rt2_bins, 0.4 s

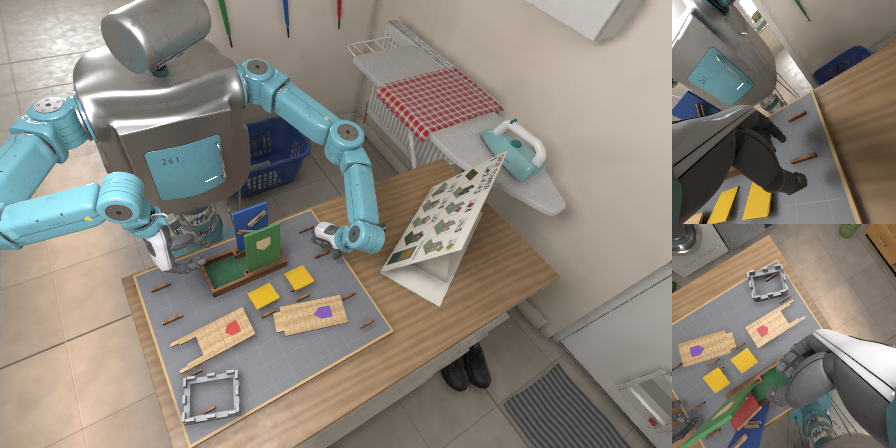R 463 -66 1084, -7 78 -62, 31 -57 -76, 26, tips 15 26 125, 21 67 126, 4 67 125. L 488 251 922, -5 0 -100, 94 35 -5, 37, tips 15 -11 124, 15 -83 125, 6 -44 75. Base. Camera 954 -114 1814, -47 39 -79, 51 85 12

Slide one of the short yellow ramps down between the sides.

0 124 123 129 137 151 103 192 128 128 128 128 128 128 128 128 128 139 91 132 162 108 91 154 128 128 128 128 128 128 128 128 128 128 128 128
